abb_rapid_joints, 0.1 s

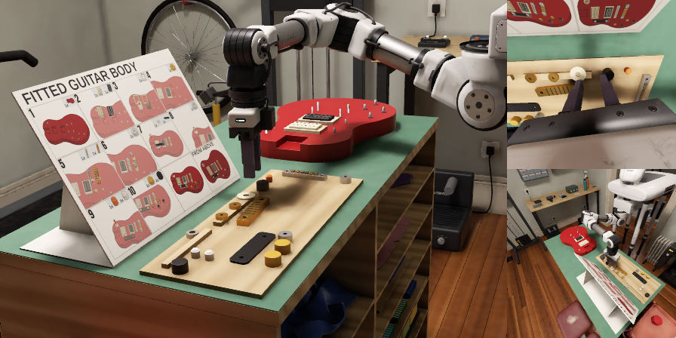R joints 17 110 -85 104 -70 90 76, 615 293 944, 0 -1 -100, 22 -98 1, 32. Torso joints 551. Base. Camera 70 1304 1335, 45 -83 -32, -89 -46 -5
MoveAbsJ [16.8,109.7,-84.9,104.4,-69.5,90.3,75.9], vmax, fine, tool0;
g_MoveTo 31.8;
Set_torso [550.9];
Set_base [0.0,0.0,0.0];

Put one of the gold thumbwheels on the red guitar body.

MoveAbsJ [8.7,109.1,-87.6,98.8,-70.6,89.8,76.3], vmax, fine, tool0;
Set_base [-0.1,-0.1,0.0];
